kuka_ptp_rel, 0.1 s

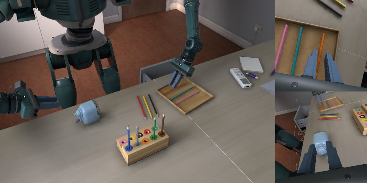R joints 52 60 -68 88 -40 70 -94, 427 -191 172, -15 90 -42, 99 16 -1, 22. L joints 73 79 -111 99 116 -42 100, 369 349 37, 9 -48 -87, -98 -20 0, 16. Torso joints 404. Base. Camera 1124 -171 762, -70 31 -65, 40 92 0

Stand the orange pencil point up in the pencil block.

R: PTP_REL {A1 0.02, A2 -0.06, A3 -0.01, A4 -0.09, A5 -0.01, A6 0.03, A7 0.01}
L: PTP_REL {A1 -0.91, A2 -0.74, A3 -0.03, A4 -0.87, A5 0.57, A6 0.75, A7 -0.79}
